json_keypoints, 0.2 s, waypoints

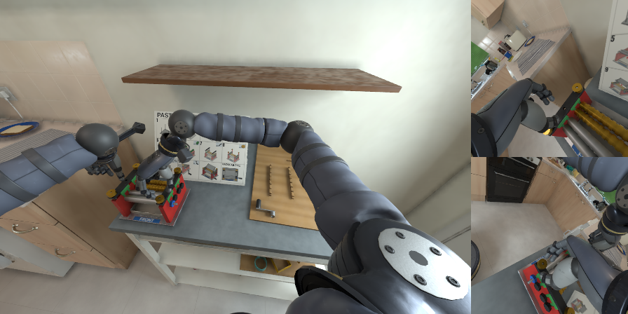R 506 -26 162, -1 3 -100, 16 99 3, 30, tips 15 24 124, 24 69 125, 6 69 125, -10 40 66, -21 39 60. L 652 77 169, 8 2 -100, -90 -42 -9, 31, tips 15 -24 124, 24 -69 125, 6 -69 125, -10 -40 66, -21 -39 59. Base. Head -33 39. Camera 122 -46 544, 65 -43 -63, -55 -84 0
{"right": {"points": [506.5, -30.5, 282.4, 501.8, -50.9, 161.7, 509.6, -1.9, 163.3], "thumb": [15.0, 24.4, 124.2], "index": [23.8, 68.8, 125.4], "middle": [6.4, 69.3, 124.7], "ring": [-9.5, 40.4, 65.7], "little": [-21.2, 38.8, 59.6]}, "left": {"points": [641.7, 74.9, 288.7, 629.2, 66.5, 167.0, 674.7, 87.9, 171.3], "thumb": [15.0, -23.7, 124.5], "index": [23.7, -69.5, 125.2], "middle": [6.4, -69.0, 125.3], "ring": [-9.9, -40.1, 66.4], "little": [-21.0, -39.4, 59.0]}, "base": [0.0, 0.0, 0.000], "head": [-0.582, 0.677]}

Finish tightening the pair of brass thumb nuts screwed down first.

{"right": {"points": [503.1, -18.2, 276.9, 500.2, -42.4, 156.8, 505.1, 6.9, 156.9], "thumb": [15.0, 24.4, 124.1], "index": [23.8, 68.5, 125.4], "middle": [6.4, 69.3, 124.8], "ring": [-9.5, 40.4, 65.8], "little": [-20.7, 38.8, 59.0]}, "left": {"points": [671.8, 47.4, 288.5, 662.5, 34.8, 167.0, 701.3, 66.2, 171.1], "thumb": [15.1, -23.7, 124.3], "index": [23.8, -69.7, 125.3], "middle": [6.3, -68.3, 125.4], "ring": [-9.9, -40.4, 65.5], "little": [-21.5, -39.5, 58.4]}, "head": [-0.580, 0.677]}
